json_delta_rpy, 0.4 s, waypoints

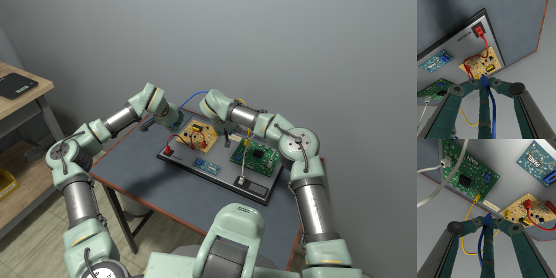R 675 26 1036, 49 -20 -85, 33 94 -4, 5, tips 0 -11 147, 6 9 146, -6 8 146. L 665 235 1049, 51 -13 -85, 33 94 5, 6, tips 0 11 148, 7 -9 147, -6 -9 146. Base. Camera -92 7 1744, 70 9 -71, 14 -99 1

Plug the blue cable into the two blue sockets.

{"right": {"position": {"x": 0.3, "y": -14.2, "z": -87.7}, "rotation": {"roll": 0.7, "pitch": -1.3, "yaw": -2.4}, "grip": 0.20, "thumb": {"thumb_x": 0.0, "thumb_y": 38.4, "thumb_z": -31.6}, "index": {"index_x": -13.0, "index_y": -27.1, "index_z": -16.5}, "middle": {"middle_x": 12.7, "middle_y": -27.1, "middle_z": -16.3}}, "left": {"position": {"x": 5.1, "y": 5.2, "z": -28.1}, "rotation": {"roll": 0.0, "pitch": -0.2, "yaw": 0.1}, "grip": 0.19, "thumb": {"thumb_x": 0.0, "thumb_y": -36.0, "thumb_z": -28.3}, "index": {"index_x": -13.9, "index_y": 25.7, "index_z": -15.6}, "middle": {"middle_x": 13.7, "middle_y": 27.7, "middle_z": -17.4}}}
